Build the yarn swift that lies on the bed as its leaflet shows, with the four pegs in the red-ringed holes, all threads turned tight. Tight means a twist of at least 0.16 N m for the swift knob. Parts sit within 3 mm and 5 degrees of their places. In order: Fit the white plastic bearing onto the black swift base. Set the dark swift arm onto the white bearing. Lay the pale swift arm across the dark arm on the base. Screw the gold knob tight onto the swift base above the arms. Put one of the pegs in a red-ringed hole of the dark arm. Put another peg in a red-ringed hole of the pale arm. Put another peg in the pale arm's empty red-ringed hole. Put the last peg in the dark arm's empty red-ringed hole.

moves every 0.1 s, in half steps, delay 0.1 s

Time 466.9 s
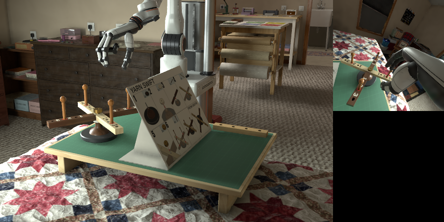C518 R442571653489595471413477456059t521526677i534607678m509607678r486557594l470555584e507479781

R487486512
hold
hold
hold
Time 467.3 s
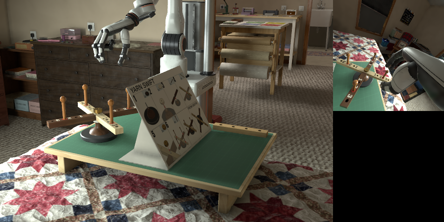C518 R439568656489595471413476456059t521526677i534607678m509607678r486557594l470555584e508479783

hold
hold
hold
hold
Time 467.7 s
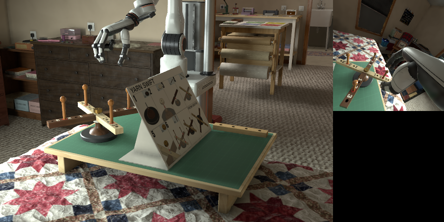C518 R439568656488595471413476456059t521526677i534607678m509607678r486557594l470555584e508479783

hold
hold
hold
hold
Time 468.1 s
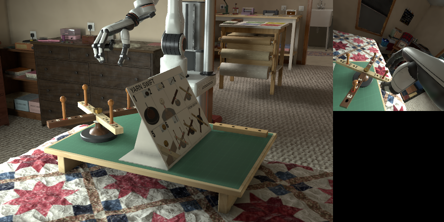C518 R439568656488595471413476456059t521526677i534607678m509607678r486557594l470555584e508479783

done
